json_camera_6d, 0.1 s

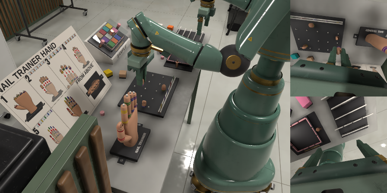R 306 -365 1294, -1 75 67, 49 -58 65, 110. L -14 -58 886, -1 74 67, -45 60 -66, 15. Base. Camera 693, 1 -75 -67
{"right": {"position": [0.306, -0.365, 1.294], "rotation": [-0.872, -0.330, 0.361, 0.489, -0.577, 0.654], "gripper": 0.110}, "left": {"position": [-0.014, -0.058, 0.886], "rotation": [0.894, 0.305, -0.328, -0.448, 0.599, -0.664], "gripper": 0.015}, "base": [0.000, 0.000, 0.000]}

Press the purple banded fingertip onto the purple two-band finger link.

{"right": {"position": [0.307, -0.365, 1.294], "rotation": [-0.872, -0.331, 0.360, 0.489, -0.578, 0.654], "gripper": 0.110}, "left": {"position": [-0.018, -0.066, 0.842], "rotation": [0.993, 0.076, -0.086, -0.115, 0.666, -0.737], "gripper": 0.000}, "base": [0.000, 0.000, 0.000]}
